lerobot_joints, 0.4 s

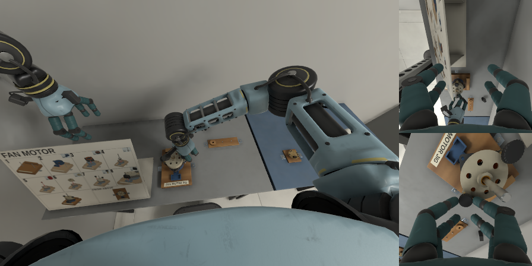R joints 88 10 -111 102 -100 74 -125, 372 15 910, 6 -7 -100, 77 64 0, 23, tips 19 -19 131, 19 20 131, -19 18 130, -19 -18 130. L joints 119 72 -108 114 -78 95 39, 420 312 1115, 0 0 -100, 100 -3 0, 77, tips 18 47 131, 19 -47 131, -19 -47 131, -19 46 131. Torso joints 768. Base. Head -8 57. Camera 123 -8 1454, 53 -8 -84, -14 -99 0
{"right_j1.pos": 88.1, "right_j2.pos": 10.1, "right_j3.pos": -110.5, "right_j4.pos": 101.7, "right_j5.pos": -99.6, "right_j6.pos": 74.0, "right_j7.pos": -125.5, "right_grip.pos": 21, "right_thumb_x.pos": 18.7, "right_thumb_y.pos": -19.1, "right_thumb_z.pos": 130.5, "right_index_x.pos": 18.6, "right_index_y.pos": 20.0, "right_index_z.pos": 131.0, "right_middle_x.pos": -18.6, "right_middle_y.pos": 17.7, "right_middle_z.pos": 130.4, "right_ring_x.pos": -18.6, "right_ring_y.pos": -17.7, "right_ring_z.pos": 130.2, "left_j1.pos": 119.1, "left_j2.pos": 72.0, "left_j3.pos": -108.0, "left_j4.pos": 113.9, "left_j5.pos": -78.1, "left_j6.pos": 95.3, "left_j7.pos": 39.4, "left_grip.pos": 69, "left_thumb_x.pos": 18.2, "left_thumb_y.pos": 46.7, "left_thumb_z.pos": 130.7, "left_index_x.pos": 18.6, "left_index_y.pos": -46.6, "left_index_z.pos": 131.2, "left_middle_x.pos": -18.6, "left_middle_y.pos": -46.5, "left_middle_z.pos": 131.2, "left_ring_x.pos": -18.6, "left_ring_y.pos": 46.0, "left_ring_z.pos": 131.3, "t1.pos": 767.7, "forward.pos": 0.0, "left.pos": 0.0, "turn_left.pos": 0.0, "pan.pos": -7.9, "tilt.pos": 57.2}

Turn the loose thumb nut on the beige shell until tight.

{"right_j1.pos": 86.8, "right_j2.pos": 10.5, "right_j3.pos": -109.3, "right_j4.pos": 101.5, "right_j5.pos": -98.9, "right_j6.pos": 76.0, "right_j7.pos": -105.4, "right_grip.pos": 5, "right_thumb_x.pos": 18.8, "right_thumb_y.pos": -12.3, "right_thumb_z.pos": 128.6, "right_index_x.pos": 18.6, "right_index_y.pos": 7.8, "right_index_z.pos": 126.9, "right_middle_x.pos": -18.6, "right_middle_y.pos": 6.9, "right_middle_z.pos": 127.2, "right_ring_x.pos": -18.6, "right_ring_y.pos": -8.0, "right_ring_z.pos": 127.1, "left_j1.pos": 119.1, "left_j2.pos": 72.0, "left_j3.pos": -108.0, "left_j4.pos": 113.9, "left_j5.pos": -78.1, "left_j6.pos": 95.3, "left_j7.pos": 39.4, "left_grip.pos": 69, "left_thumb_x.pos": 18.2, "left_thumb_y.pos": 46.5, "left_thumb_z.pos": 130.8, "left_index_x.pos": 18.6, "left_index_y.pos": -46.3, "left_index_z.pos": 131.2, "left_middle_x.pos": -18.6, "left_middle_y.pos": -46.2, "left_middle_z.pos": 131.2, "left_ring_x.pos": -18.6, "left_ring_y.pos": 46.0, "left_ring_z.pos": 131.2, "t1.pos": 767.7, "forward.pos": 0.0, "left.pos": 0.0, "turn_left.pos": 0.0, "pan.pos": -7.9, "tilt.pos": 57.2}
